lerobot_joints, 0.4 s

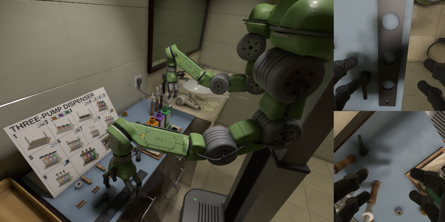R joints 15 -26 87 56 111 158 -29, 448 -295 184, 0 0 -100, -58 81 0, 60, tips 18 -38 146, 18 38 146, -18 38 146, -18 -38 147. L joints 13 -15 63 54 39 -124 14, 487 312 66, 2 9 -100, -96 27 1, 93, tips 19 56 147, 18 -53 147, -18 -52 147, -18 52 147. Torso joints 768. Base. Camera 287 656 650, 15 -84 -52, -97 -22 8
{"right_j1.pos": 14.9, "right_j2.pos": -26.1, "right_j3.pos": 86.6, "right_j4.pos": 56.0, "right_j5.pos": 111.1, "right_j6.pos": 158.2, "right_j7.pos": -29.4, "right_grip.pos": 47, "right_thumb_x.pos": 18.3, "right_thumb_y.pos": -38.0, "right_thumb_z.pos": 146.3, "right_index_x.pos": 18.4, "right_index_y.pos": 37.5, "right_index_z.pos": 146.4, "right_middle_x.pos": -18.4, "right_middle_y.pos": 37.7, "right_middle_z.pos": 146.4, "right_ring_x.pos": -18.4, "right_ring_y.pos": -37.9, "right_ring_z.pos": 146.5, "left_j1.pos": 13.1, "left_j2.pos": -15.4, "left_j3.pos": 63.4, "left_j4.pos": 54.3, "left_j5.pos": 38.7, "left_j6.pos": -124.4, "left_j7.pos": 13.6, "left_grip.pos": 74, "left_thumb_x.pos": 18.5, "left_thumb_y.pos": 56.1, "left_thumb_z.pos": 146.9, "left_index_x.pos": 18.4, "left_index_y.pos": -53.3, "left_index_z.pos": 147.0, "left_middle_x.pos": -18.4, "left_middle_y.pos": -52.4, "left_middle_z.pos": 146.7, "left_ring_x.pos": -18.4, "left_ring_y.pos": 52.0, "left_ring_z.pos": 146.6, "t1.pos": 768.4, "forward.pos": 0.0, "left.pos": 0.0, "turn_left.pos": 0.0}

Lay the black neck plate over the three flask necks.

{"right_j1.pos": 14.9, "right_j2.pos": -26.1, "right_j3.pos": 86.6, "right_j4.pos": 56.0, "right_j5.pos": 111.1, "right_j6.pos": 158.2, "right_j7.pos": -29.4, "right_grip.pos": 48, "right_thumb_x.pos": 18.3, "right_thumb_y.pos": -38.2, "right_thumb_z.pos": 146.3, "right_index_x.pos": 18.4, "right_index_y.pos": 37.9, "right_index_z.pos": 146.4, "right_middle_x.pos": -18.4, "right_middle_y.pos": 37.7, "right_middle_z.pos": 146.4, "right_ring_x.pos": -18.4, "right_ring_y.pos": -38.4, "right_ring_z.pos": 146.6, "left_j1.pos": 14.1, "left_j2.pos": -14.9, "left_j3.pos": 63.5, "left_j4.pos": 53.2, "left_j5.pos": 41.1, "left_j6.pos": -124.7, "left_j7.pos": 13.2, "left_grip.pos": 51, "left_thumb_x.pos": 18.5, "left_thumb_y.pos": 44.2, "left_thumb_z.pos": 145.8, "left_index_x.pos": 18.4, "left_index_y.pos": -34.3, "left_index_z.pos": 133.5, "left_middle_x.pos": -18.4, "left_middle_y.pos": -33.5, "left_middle_z.pos": 131.8, "left_ring_x.pos": -18.4, "left_ring_y.pos": 35.8, "left_ring_z.pos": 135.4, "t1.pos": 768.4, "forward.pos": -0.1, "left.pos": 0.0, "turn_left.pos": 0.0}
